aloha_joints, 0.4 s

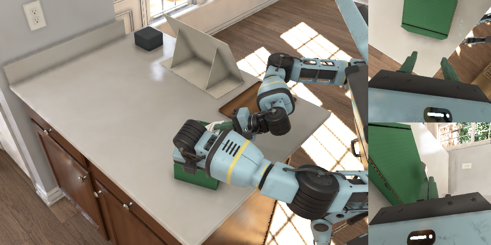R joints 114 6 -90 99 26 -102 6, 589 20 163, 89 -16 -42, 42 -8 91, 0. L joints 130 28 -103 53 122 -90 -75, 635 221 162, -5 -30 -95, -99 17 0, 60. Torso joints 432. Base. Camera 552 906 969, 13 -74 -66, -99 -17 0
[2.266, 0.484, -1.800, 0.924, 2.122, -1.563, -1.313, 0.55, 1.983, 0.098, -1.570, 1.720, 0.445, -1.782, 0.103, 0.00, 0.432, 0.000, 0.000, 0.000]

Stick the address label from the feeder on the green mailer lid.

[2.264, 0.482, -1.800, 0.919, 2.123, -1.565, -1.316, 0.55, 1.982, 0.103, -1.569, 1.725, 0.445, -1.779, 0.102, 0.00, 0.432, 0.000, 0.000, 0.000]
